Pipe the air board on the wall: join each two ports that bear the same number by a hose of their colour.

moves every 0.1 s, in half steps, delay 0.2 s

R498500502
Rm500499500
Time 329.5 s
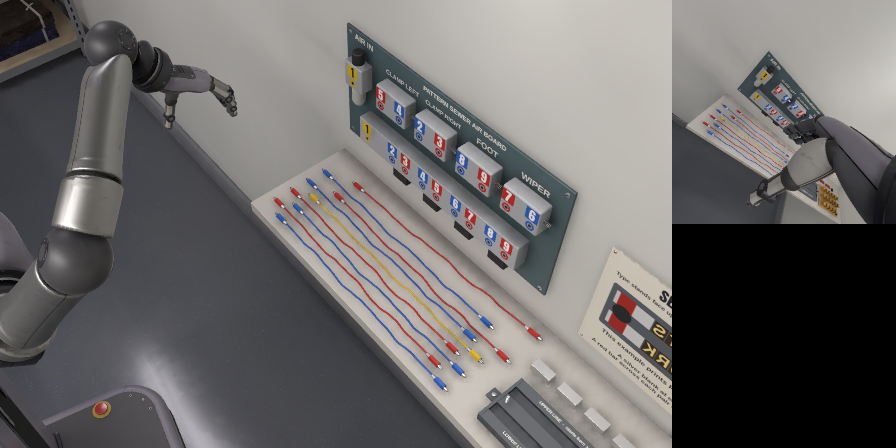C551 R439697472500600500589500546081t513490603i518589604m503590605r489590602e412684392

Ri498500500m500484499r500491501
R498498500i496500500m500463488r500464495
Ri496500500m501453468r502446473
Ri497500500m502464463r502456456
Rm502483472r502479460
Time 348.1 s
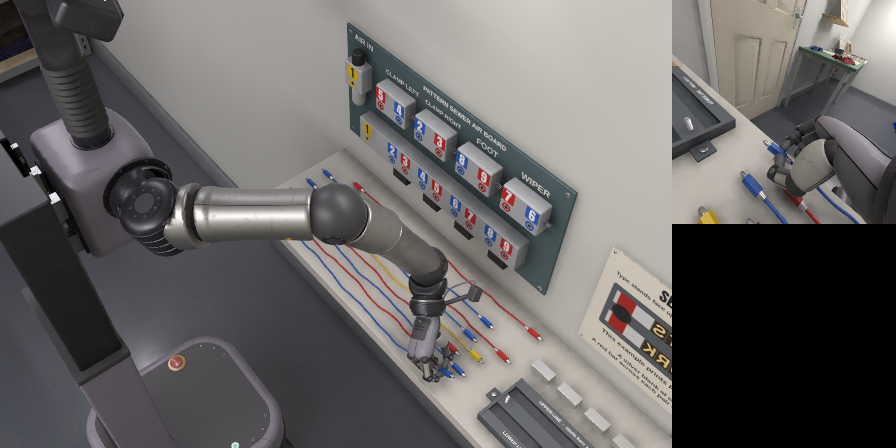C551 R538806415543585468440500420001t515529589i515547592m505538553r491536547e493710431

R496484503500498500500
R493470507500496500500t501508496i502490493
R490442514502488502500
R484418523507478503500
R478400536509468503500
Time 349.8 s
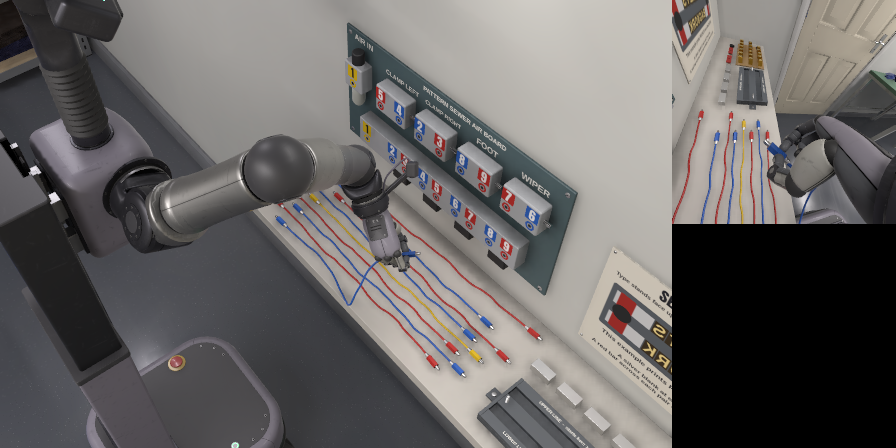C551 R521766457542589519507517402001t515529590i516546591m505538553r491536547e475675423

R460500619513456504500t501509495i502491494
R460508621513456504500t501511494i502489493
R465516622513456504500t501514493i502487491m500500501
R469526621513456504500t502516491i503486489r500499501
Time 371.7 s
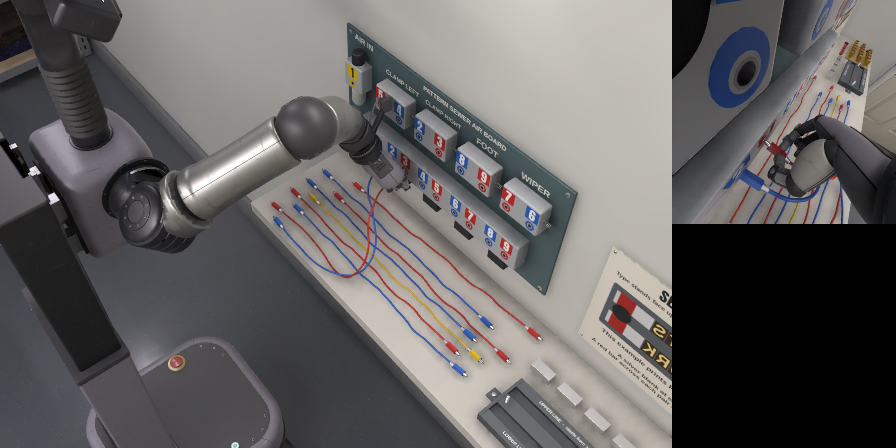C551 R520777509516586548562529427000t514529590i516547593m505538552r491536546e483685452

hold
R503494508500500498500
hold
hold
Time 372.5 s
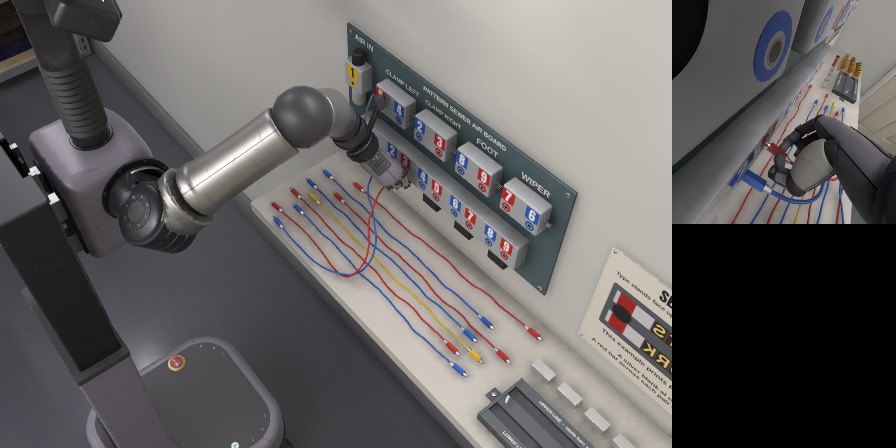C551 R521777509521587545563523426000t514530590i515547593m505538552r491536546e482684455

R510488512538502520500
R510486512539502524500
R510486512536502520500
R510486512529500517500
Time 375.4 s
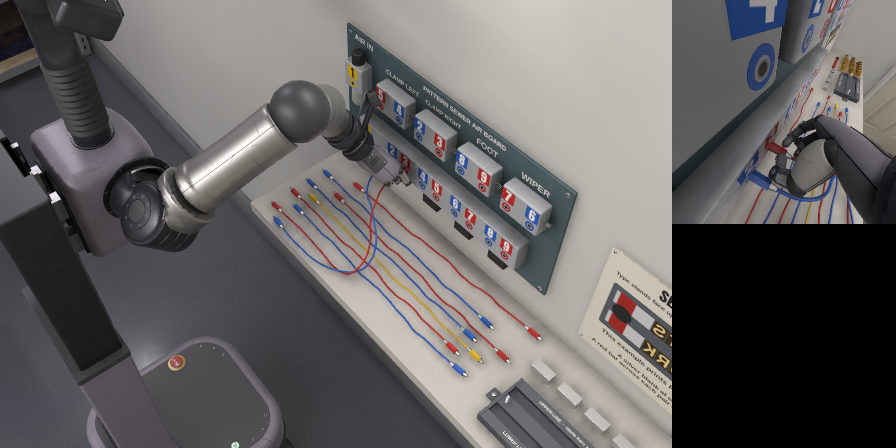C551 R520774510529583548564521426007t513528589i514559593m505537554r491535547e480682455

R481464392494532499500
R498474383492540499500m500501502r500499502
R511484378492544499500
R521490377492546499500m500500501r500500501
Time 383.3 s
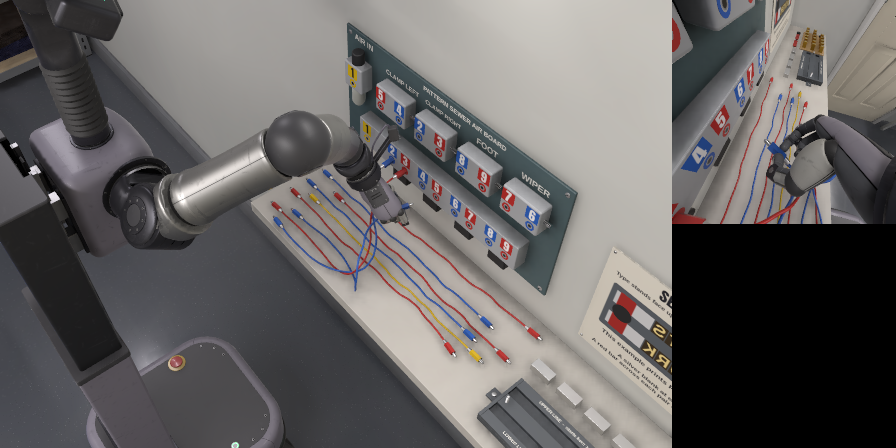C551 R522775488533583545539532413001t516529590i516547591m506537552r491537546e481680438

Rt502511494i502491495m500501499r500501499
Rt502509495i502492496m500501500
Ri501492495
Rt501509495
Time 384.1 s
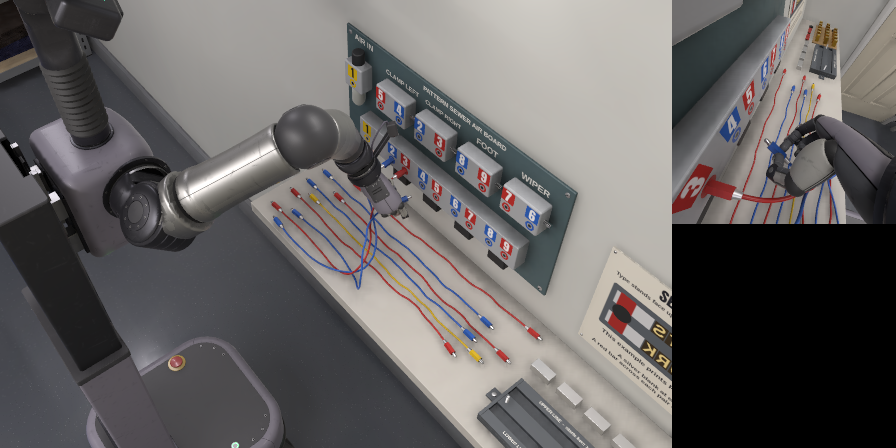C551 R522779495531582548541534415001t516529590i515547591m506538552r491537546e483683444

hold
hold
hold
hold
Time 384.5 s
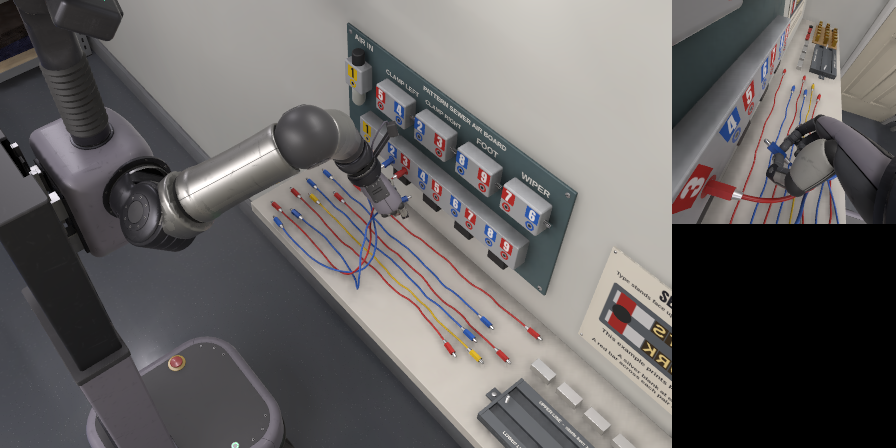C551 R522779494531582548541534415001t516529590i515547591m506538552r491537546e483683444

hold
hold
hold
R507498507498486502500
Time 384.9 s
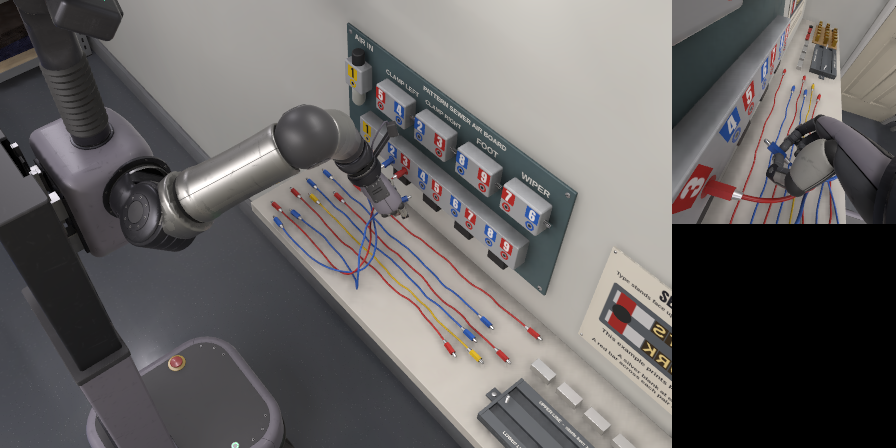C551 R522779494531582548541534415001t516529590i516547591m506538552r491537546e483683444

R517496513499472504500
R524496518497462507500
R524496518497462507500
R517496513497472505500
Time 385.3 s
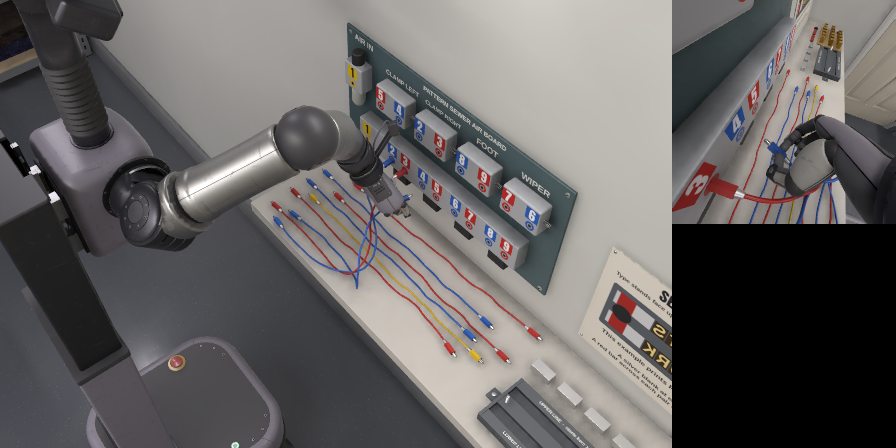C551 R523779495526583549546534418001t516529590i516547591m506538552r491537546e484684443

hold
hold
R498498500
hold
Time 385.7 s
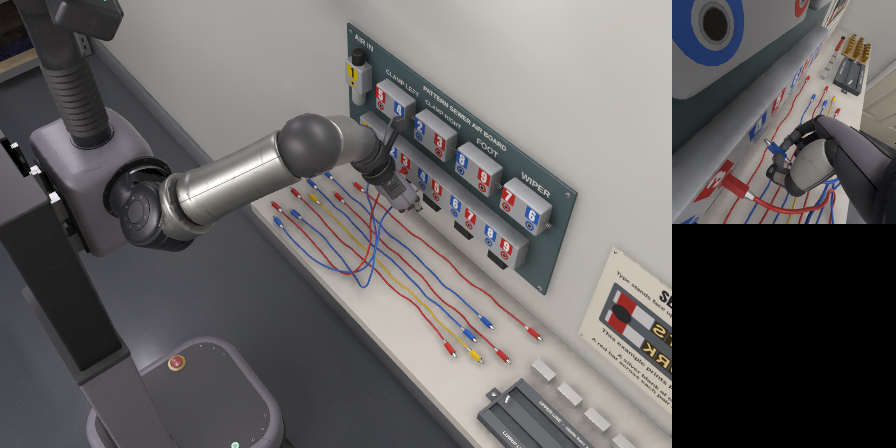C551 R526779498515585551559534427001t516529590i516547591m506538552r491537546e484685441

hold
hold
hold
hold
R500496502500494500500
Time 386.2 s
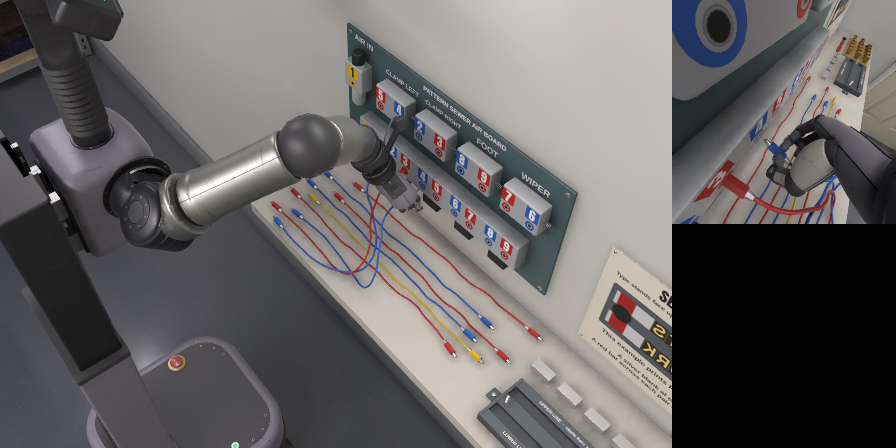C551 R526779498515584551559534427001t516529590i516547591m506538552r491537546e484685441

R504494501498490500500
R509492505498488500500t500509495r500499501
R511494506496488499500
R510494510491492494500
R508496511481496487500
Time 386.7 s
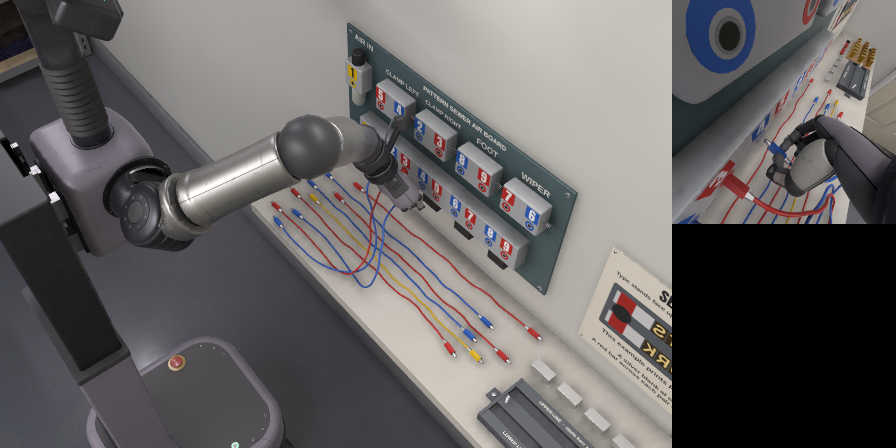C551 R527778498512585551562534430001t516529590i516547591m506538552r491537546e484685440

R504494510474500480500
R504494510471500475500t500510495i502490494
R504496510468500471500t501512493i503488492
R504496510468500471500t502514492i503486490
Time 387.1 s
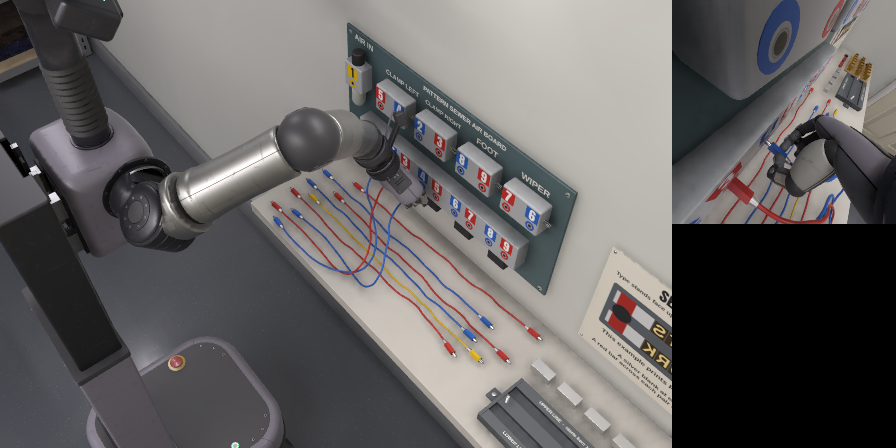C551 R528778499515588544566524429001t515529590i515547591m506538552r491536547e484684445

R502496510473500474500t503516490i503484488
R502496510480500481500t503518489i504482487
R504496510490500488500t504520487i505481485
hold
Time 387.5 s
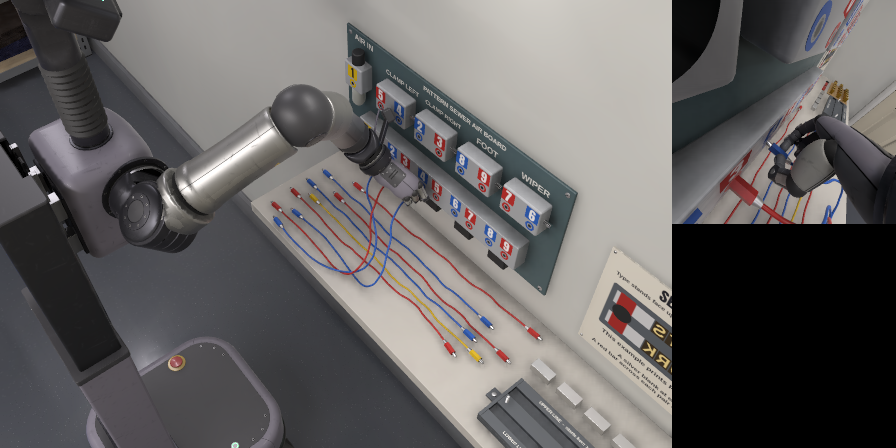C551 R529778499529591528568501427001t514529590i515548591m506538552r491536547e481684457

Ri505481484
hold
hold
R504496511509498503500t505524481i506477478m500499500
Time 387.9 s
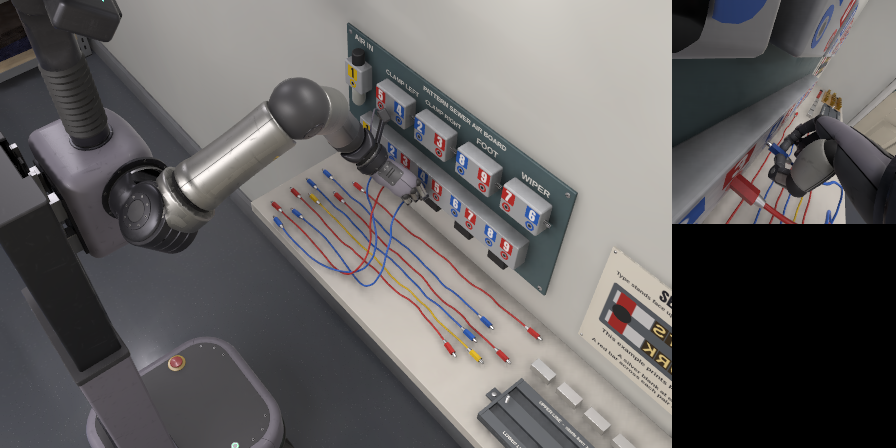C551 R529778499534591524568494427001t514530590i515548591m506538552r491536547e480684460

R506494513517498505500t505525480i506476477
R507492515528500511500t505527479i507474476
R507490517533500516500i507474475
R507488517538500522500
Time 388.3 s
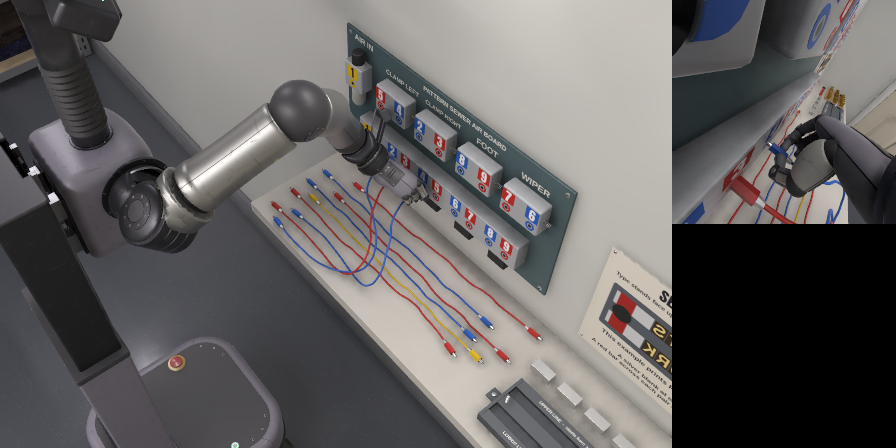C551 R529778499532590529568499427000t514530590i515548591m506538552r491536547e481684458

R507490517537500524500
R507490517534498522500i508472473
R507488517527498517500
R507488519513498504500
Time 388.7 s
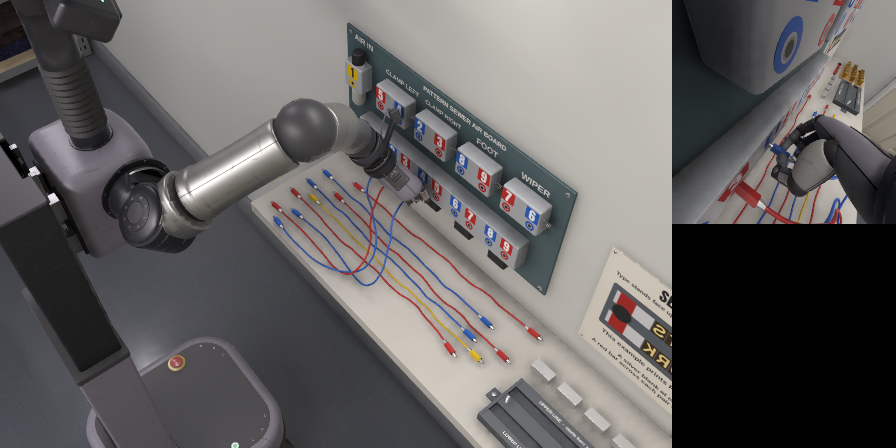C551 R529777500521586546566522428000t511533590i515550592m506538552r491536547e483684448

R506490521498500490500
R504490524484500480500t509524479i508471474
R504492524475500474500
R504492524470498471500
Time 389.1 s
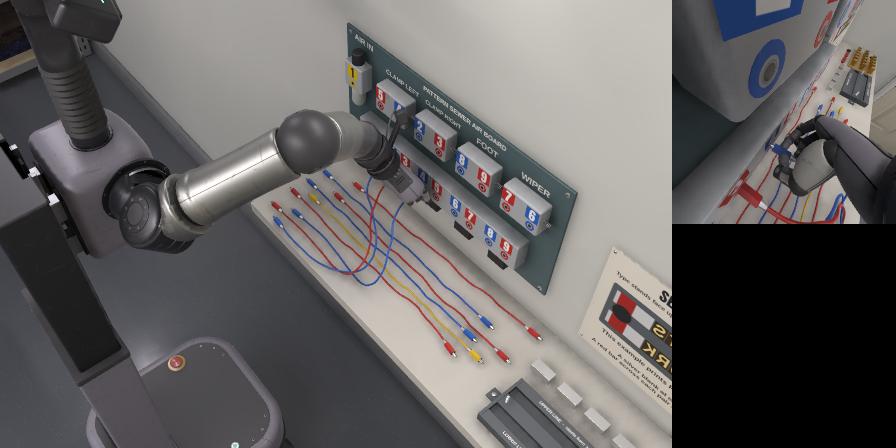C551 R530777501519584551565528429000t510534589i515551592m506538552r491536547e484684444

R505494526468498469500
R504494524471498473500
R504494524476496478500
R506494523485496484500
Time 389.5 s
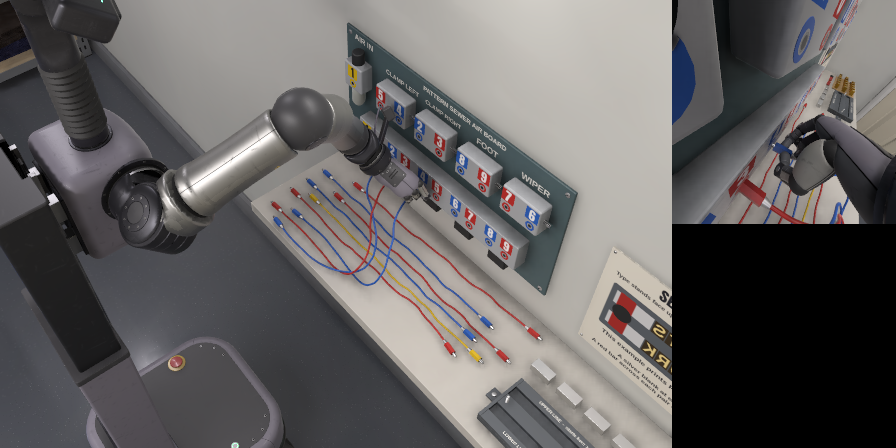C551 R530777501533587536567505426000t511536588i515553593m506538552r491536547e482684454

R506494521
Rt508521482i509468473
hold
hold
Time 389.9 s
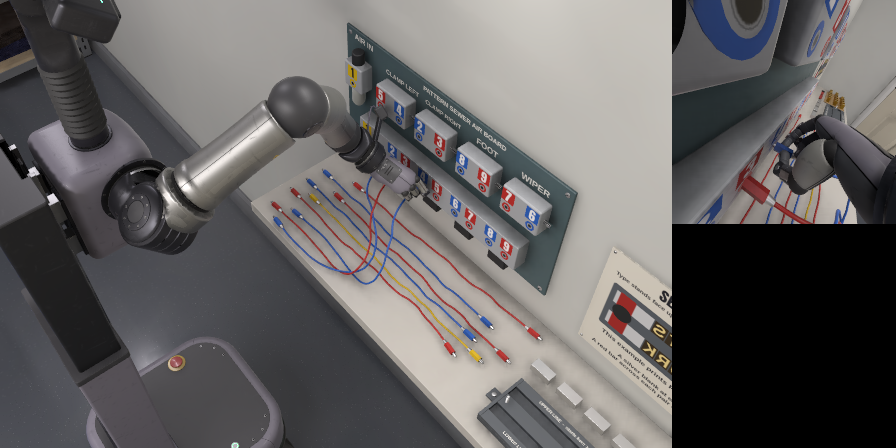C551 R530777501540587528567493426000t512536588i514554593m506538552r491536547e480684462

hold
R503494520507496505500
R503494520516496511500
R503492520525498518500
R505492519532498521500
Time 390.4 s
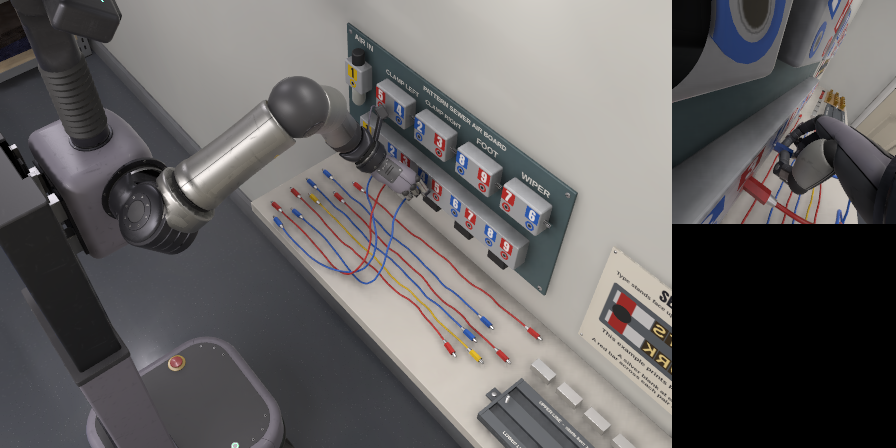C551 R530776502537588531567497426000t512537588i514554593m506538552r491536547e480684460

R505492517535498524500
R505492517535496524500
R505492517532496523500
R505492517527496517500
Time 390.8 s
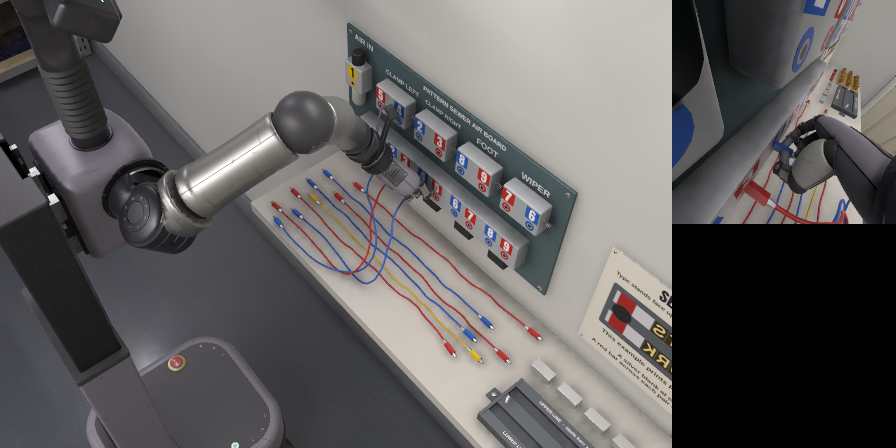C551 R530776502528585544566517427000t512537588i514554593m506538552r491536547e482684453

R505492517518496511500
hold
hold
hold
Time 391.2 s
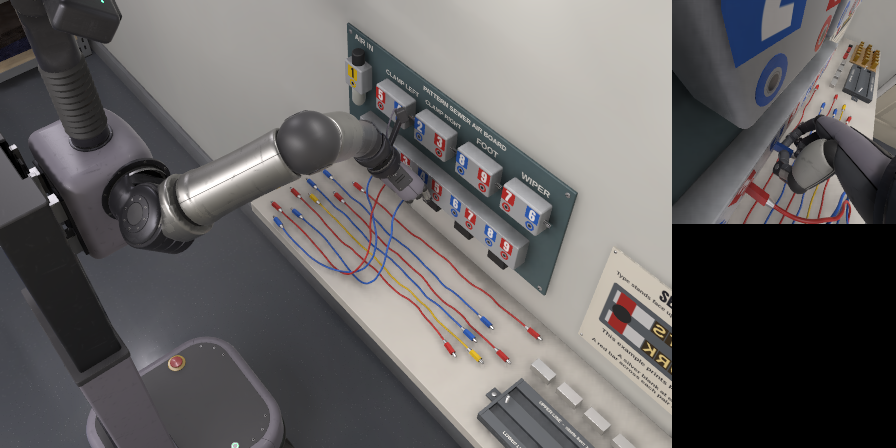C551 R530776502519581556564533430000t512537588i514554593m506538552r491536547e484685443

R502496510
R501498504t505516487i506472481
R500500502t502506496i502489496
R498500500t500499500i500501500
Rt500499500i500503500
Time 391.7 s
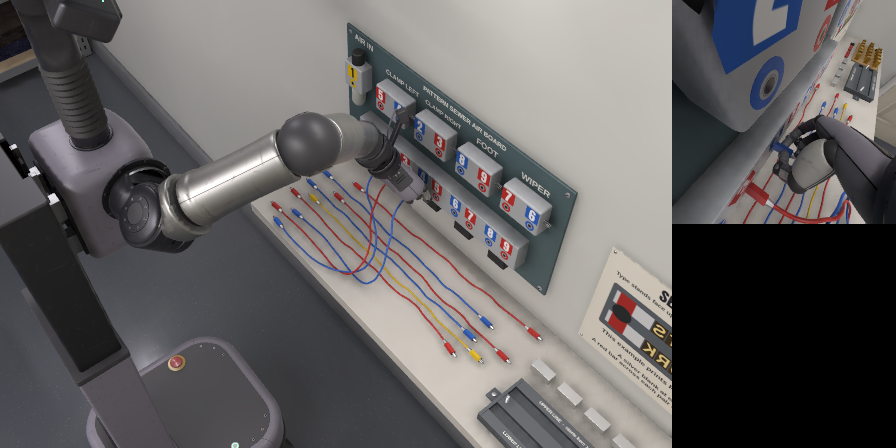C551 R530776502518581556564534431000t513536588i514554593m506538552r491536547e484685442

R496498503t500501499i500501500
R496496499t500499500i500501500
R493488493t500491500i499506499m500500502r500499501
R482478479t500489502i499505499m500499505r500499504
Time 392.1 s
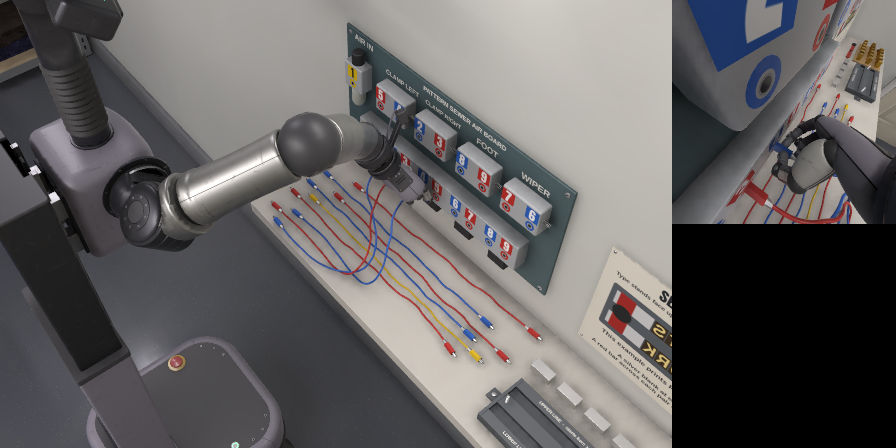C551 R530776502518580557565534432000t513535588i514556593m506538552r491536547e484685441

R471468460500504500500t501491502i500503499m500498506r500499504
R461462442498510500500i500497499m500499506r500499505
R461460430496518501500t501498501i500495500m500500505r500499505
R468466424492528499500t501498500
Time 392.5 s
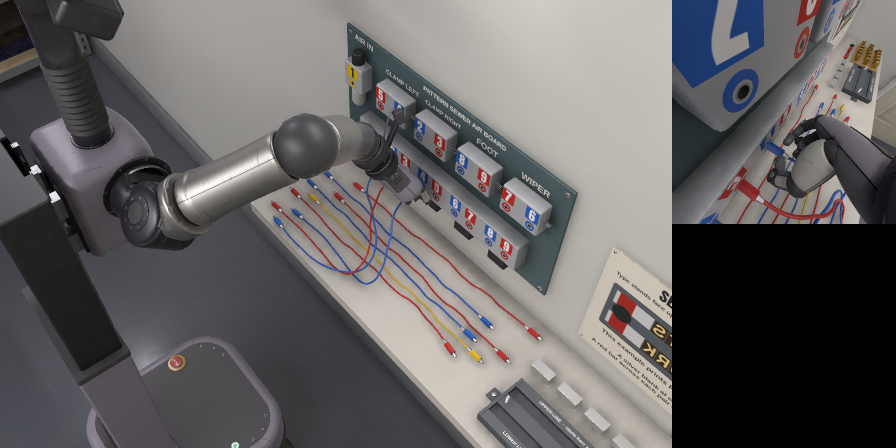C551 R527772498519580557564534431010t513525590i514560592m506536558r491535551e482681435

R478474423490536500500i500498500m500501502
R488482423488540500500r500500501
R497488423488542500500
R505492422488544500500
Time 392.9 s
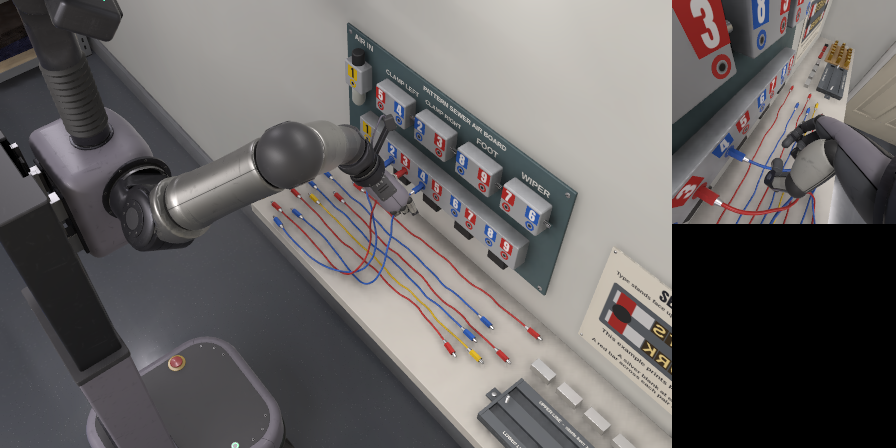C551 R523767486526582551554532422010t514523590i514556592m506536561r491534555e478677429

R508496421488544500500
R512502421487544498500
R515506422487544498500
R517512424487544498500
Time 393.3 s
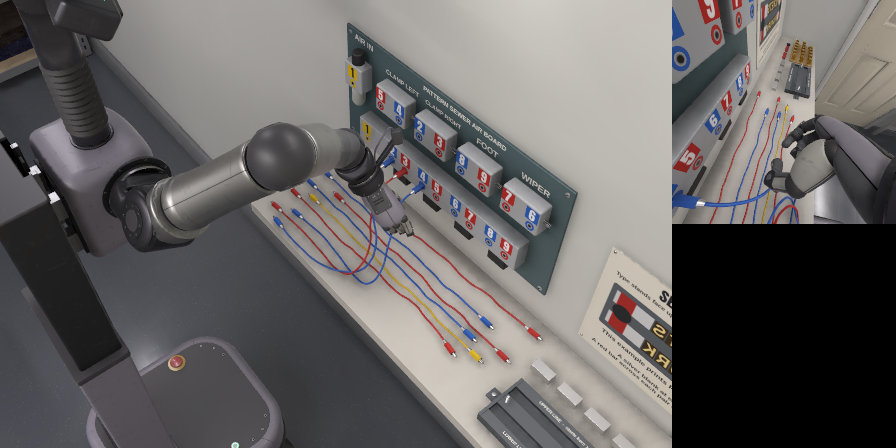C551 R523766472537585538533526409011t514523590i514556592m506537562r491534555e476675426

R519518426488544500500
R520524429488544500500
R522530431488544500500
R523538437487544498500
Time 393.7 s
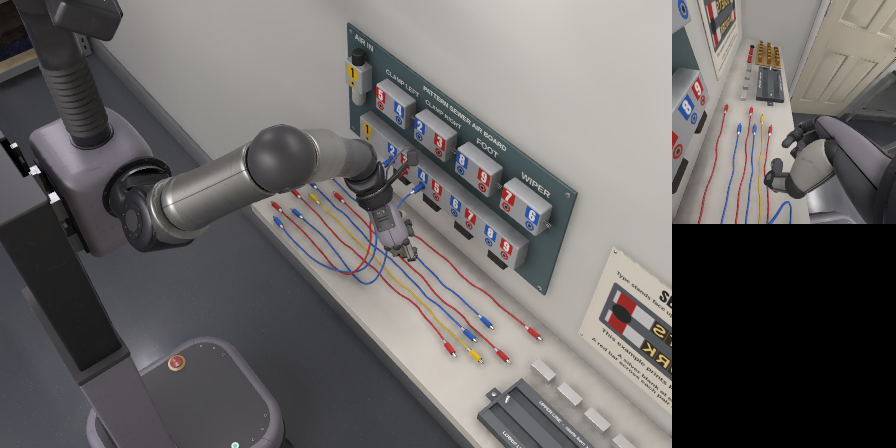C551 R527768458545587521508519402011t514523590i514556592m506537562r491534555e477676426

R524544441487542498500
R523550447487542498500
R522556453488544500500
R520562462488544500500
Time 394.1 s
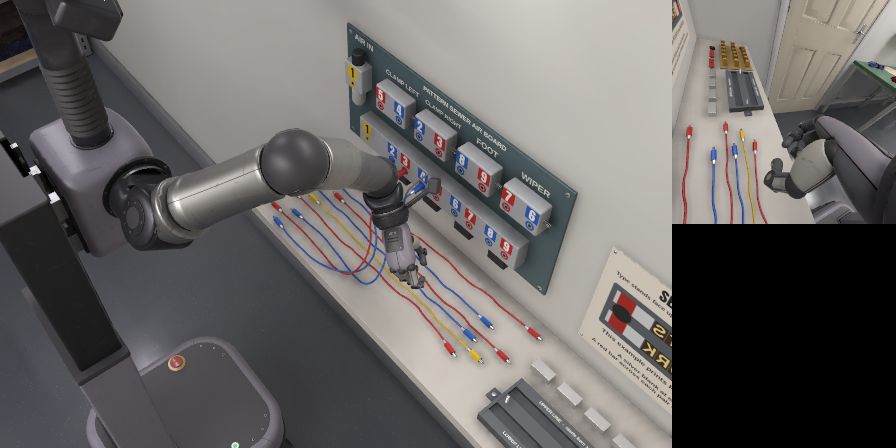C551 R531774446549587503483513402011t514523590i514556592m506537562r491534555e481681429

R519568470488544500500
R517574479487542498500
R514578485489542498500
R509580494491536497500
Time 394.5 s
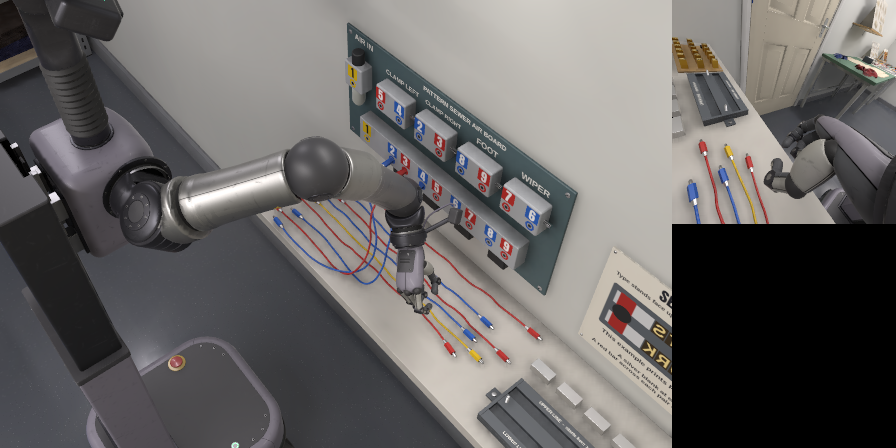C551 R535785438546587484458506409011t514523590i514556592m506537562r491534555e487691435

R506578499494530499500
R504566501496520499500
R502550502
R500528502498504500500
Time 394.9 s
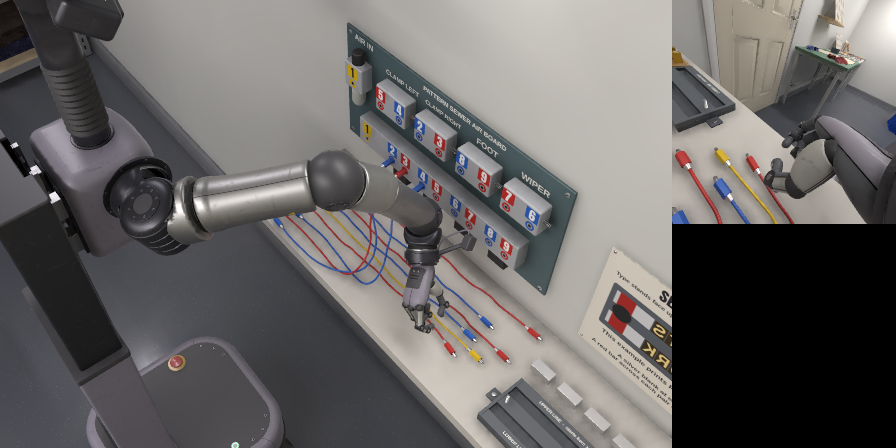C551 R537798436542585469439501421011t514523590i514556592m506537562r491534555e493706443

hold
R498502502500500500500
hold
R498498500
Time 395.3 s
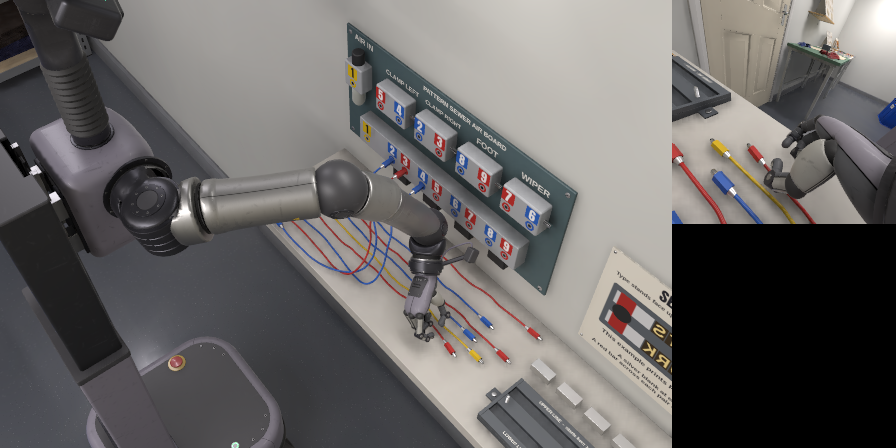C551 R537805436540585465435500424011t514523590i514556592m506537562r491534555e493713446

hold
R503502495
R516510485500502500500
R524520477
R528528473
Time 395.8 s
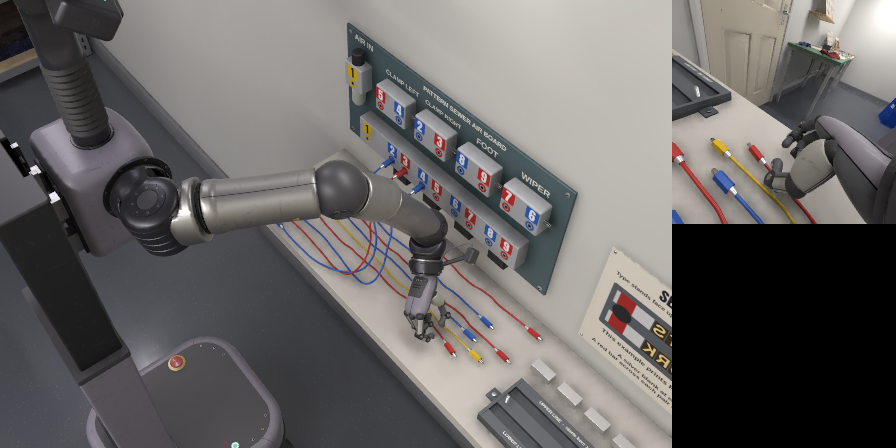C551 R538806436540585466435500424011t514523590i514556592m506537562r491534555e493714446

R522530478500502498500
R512530488
R504522497
hold
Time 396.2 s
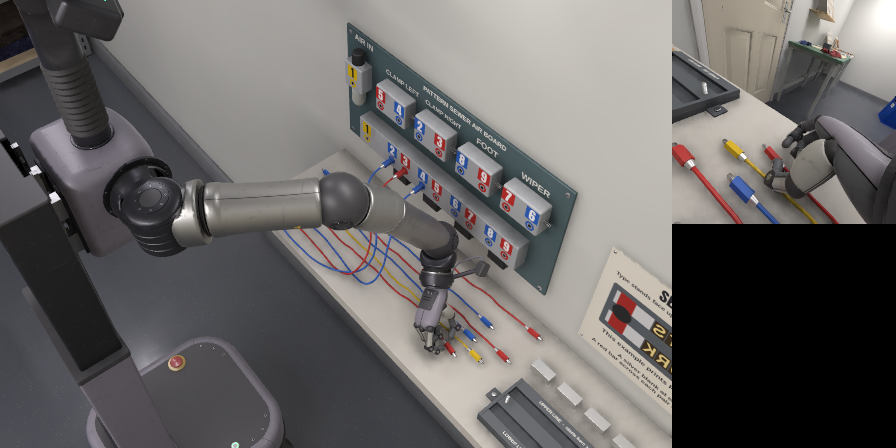C551 R542811432540585465434500425011t514523590i514556592m506537562r491534555e494720445

hold
R498500500
Rt500504501i501494500
hold
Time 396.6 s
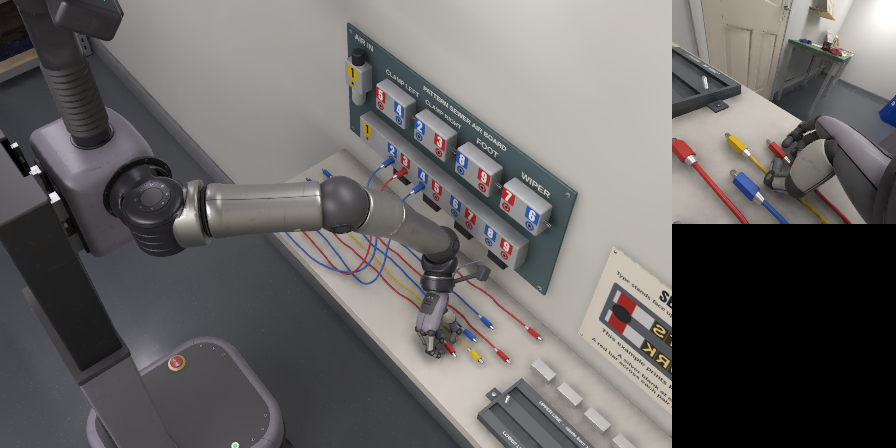C551 R543813432540585465434500425011t515523590i514556592m506537562r491534555e494723446

Rt500504500
Rt500503500i501494500
Ri501494500
Rt500498499i500499499
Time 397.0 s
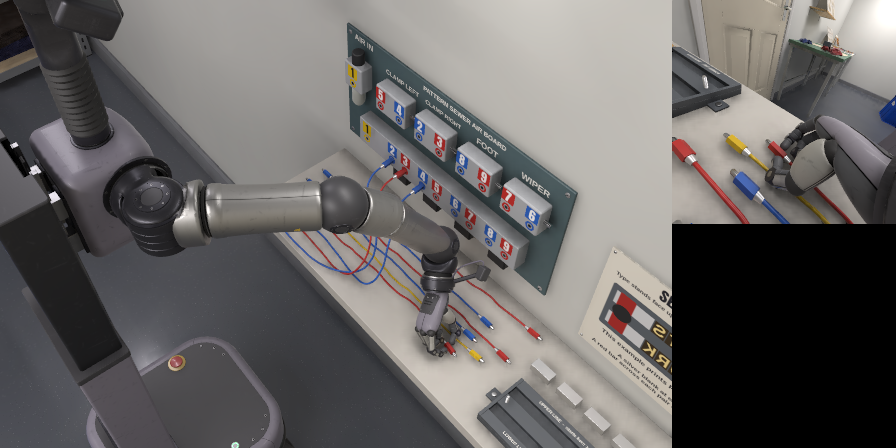C551 R543813432540585465434500425005t515526591i515550592m506537562r491534555e494723446

Rt501509495i502490494m500500499r500500499
Rt502518489i504483487m500500497r500500497
Rt502522488i503481486
Rt502519489i502482487m500500497
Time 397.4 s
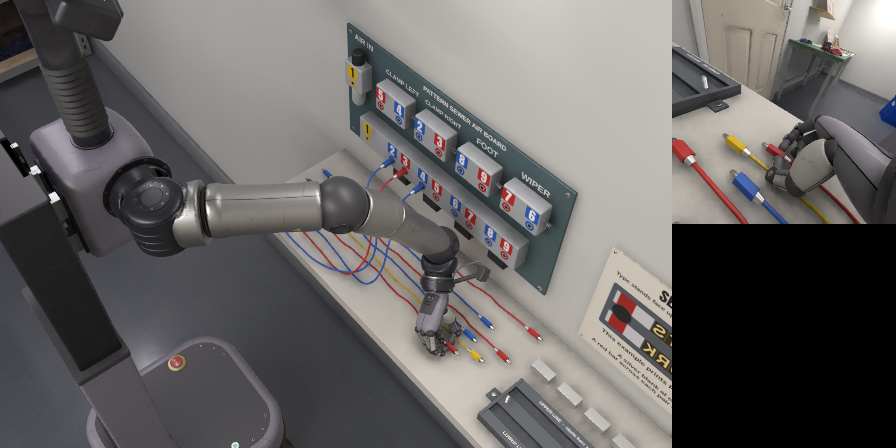C551 R543813431540585465434500425002t515527590i517547591m506537561r491534555e494723446

Rt503521487i504481485m500500497r500500498
R498500500t504522486i505480484r500500498
R498492500i505479484m500500497r500500498
R498480500t504523485r500500498
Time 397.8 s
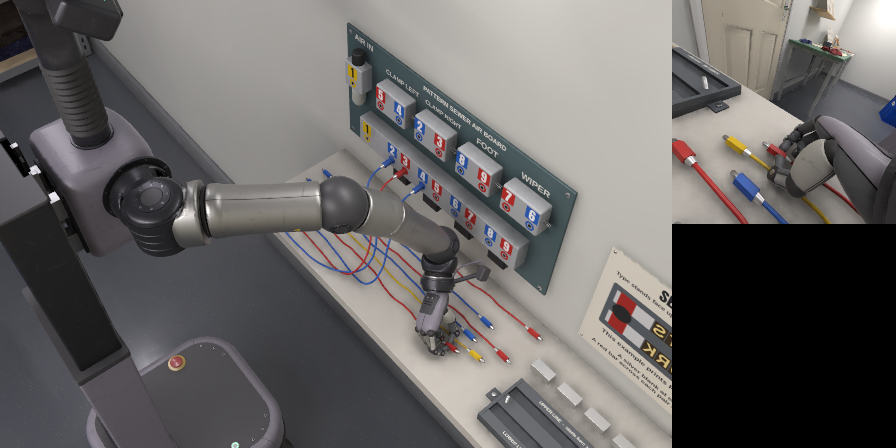C551 R543813431540585465434500425001t514528590i516546591m506537557r491534552e494723446

R498468498
R495456497500500500500t503520488i504481486m500500498r500501498
R491460497t502515492i503485490m500500498r500501498
R493472497t502511494i503488492m500500498r500501498
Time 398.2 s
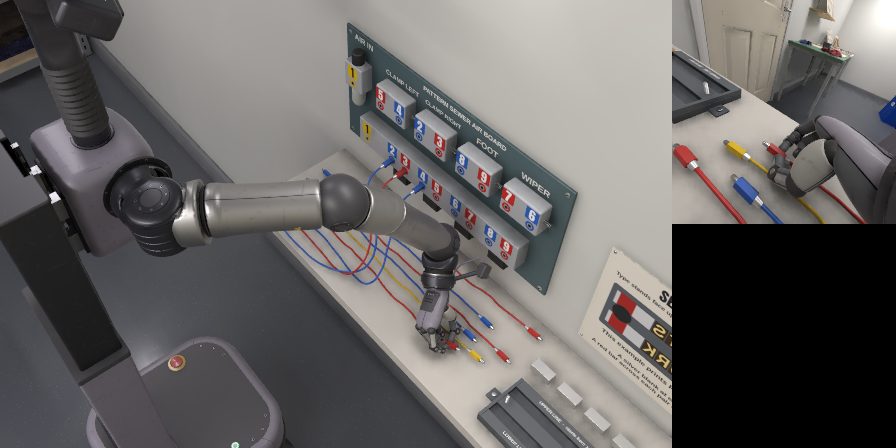C551 R543810431540585465434500425000t514529590i516546592m506537555r491534549e494721445

Rm500501498
Rr500501499
hold
hold
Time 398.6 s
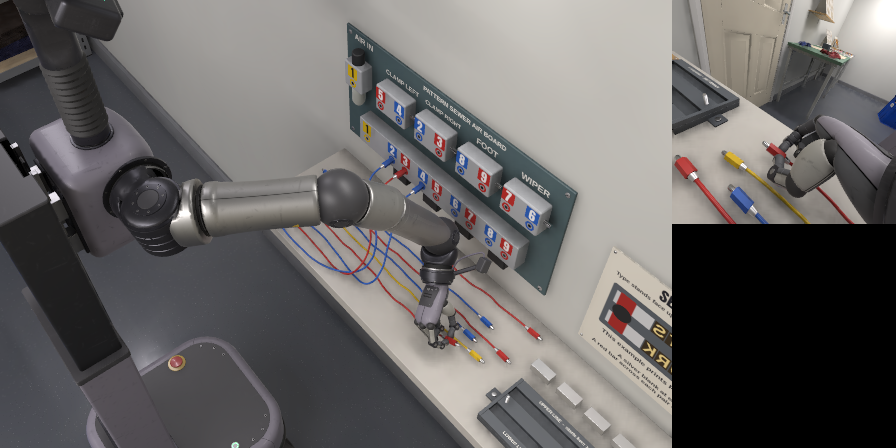C551 R542805431540585465434500425001t514528590i515546592m506538552r491536547e494716443

R496488503500498500500
R496474503504492499500
R495454505508484501500
R493440507513474502500
R490432510517466503500
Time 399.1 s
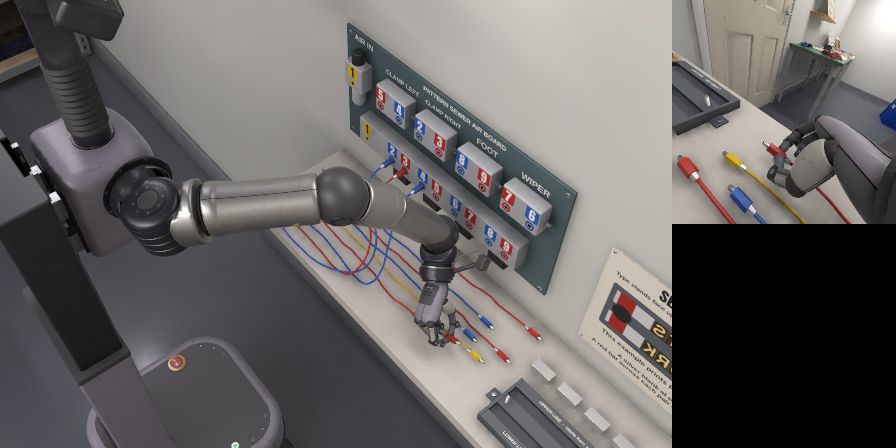C551 R542803431541585467436501424001t514528590i515546592m506538552r491536547e494714443

R488428514519462503500t502513493i503487491m500500501
R485430519521460502500t502515492i503485490
R482432525519460503500t502513493i503487491
R481436530519460503500t502512494i503488492r500501500
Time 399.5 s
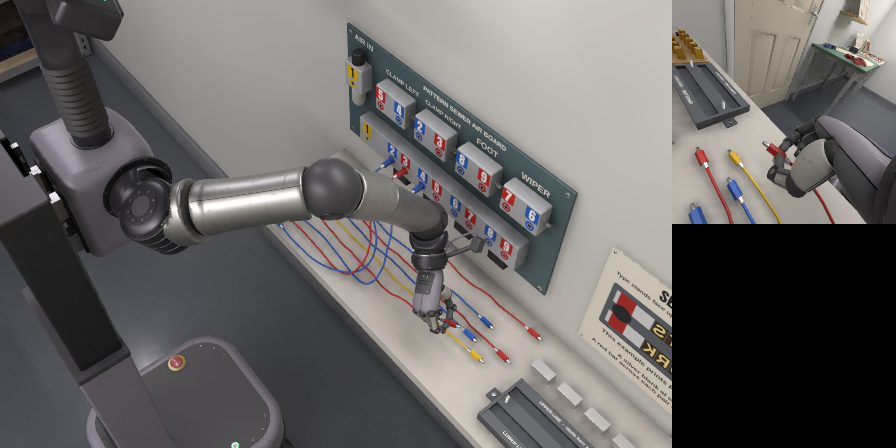C551 R541791434545588486454509412001t514528590i516546593m506538553r491536547e490697432

R480440534519460503500t502513493i503487491
R478444538519460503500t502512494i503488492
R477448543519460503500
R476454547519460503500t502513493i503487491
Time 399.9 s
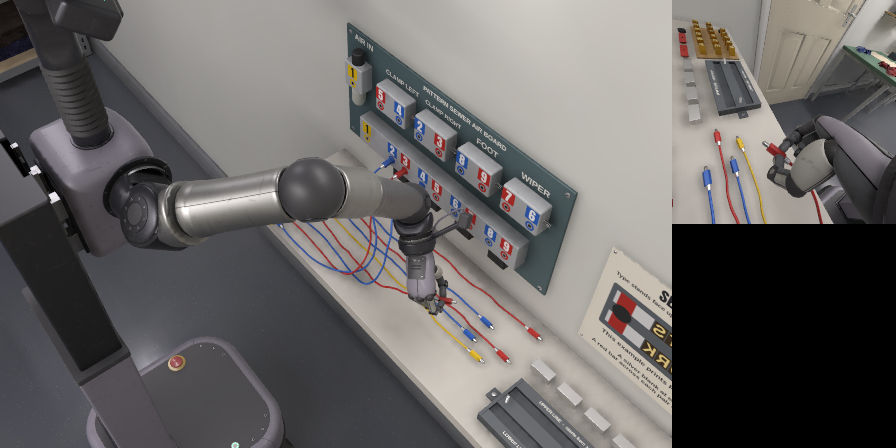C551 R538782439544590505473518405001t514528590i515546593m506538553r491537547e485690424

R476460551519460503500t502512494i503488492
R475466555519460503500t501512494
R476470557519460505500
R476476561521460504500
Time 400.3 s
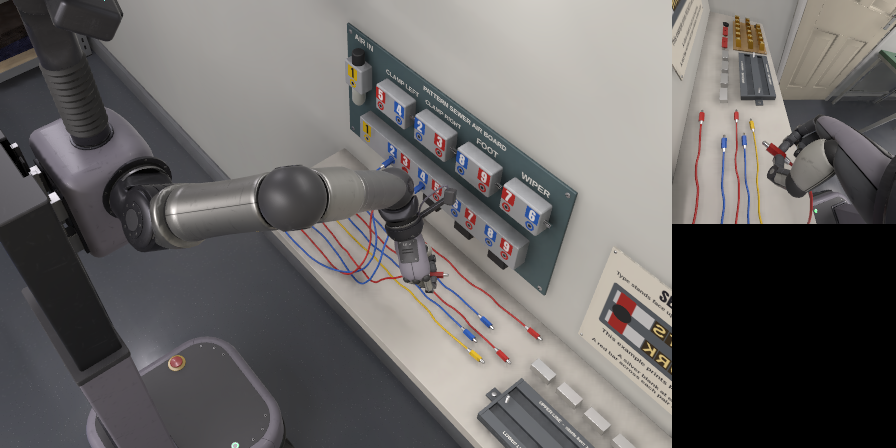C551 R534774448539589525496529404001t514528590i515546593m506538553r491537547e480684416

R477482565521460504500
R479488567521460502500
R480494569521460502500
R482502568521460502500
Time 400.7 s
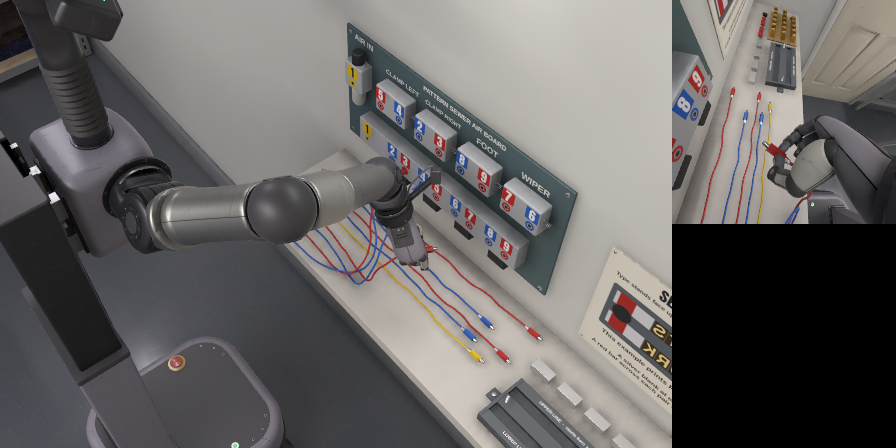C551 R530770459529585543517540410001t514528590i515546593m506538553r491537547e476684411

R484506568519460503500
R489512567519460503500
R495516566519462503500
R500526567519466503500
